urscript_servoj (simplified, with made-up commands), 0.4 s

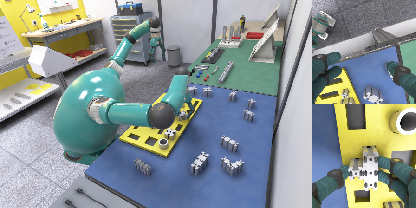R joints 128 73 -75 113 -75 92 104, 489 -167 45, 1 1 -100, -81 58 0, 35, tips 0 -27 145, 12 25 146, -12 24 146. L joints 156 93 -83 110 -57 111 88, 421 286 210, -1 0 -100, 84 54 -1, 67, tips 0 43 145, 12 -41 147, -12 -41 147. Torso joints 257. Base. Camera 317 -961 655, 3 84 -55, 99 -11 -11
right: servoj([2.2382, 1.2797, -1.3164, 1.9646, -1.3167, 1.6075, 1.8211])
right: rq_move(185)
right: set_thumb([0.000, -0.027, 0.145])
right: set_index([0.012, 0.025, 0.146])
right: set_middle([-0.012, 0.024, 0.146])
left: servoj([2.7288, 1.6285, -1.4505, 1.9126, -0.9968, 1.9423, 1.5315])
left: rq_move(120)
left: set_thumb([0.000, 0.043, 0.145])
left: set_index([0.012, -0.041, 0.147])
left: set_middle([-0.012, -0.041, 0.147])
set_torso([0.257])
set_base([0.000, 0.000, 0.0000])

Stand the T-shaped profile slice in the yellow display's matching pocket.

right: servoj([2.2400, 1.2796, -1.3156, 1.9631, -1.3143, 1.6101, 1.8210])
right: rq_move(181)
right: set_thumb([0.000, -0.029, 0.145])
right: set_index([0.012, 0.027, 0.146])
right: set_middle([-0.012, 0.026, 0.146])
left: rq_move(119)
left: set_index([0.012, -0.042, 0.147])
left: set_middle([-0.012, -0.042, 0.147])
set_base([0.000, 0.000, -0.0003])
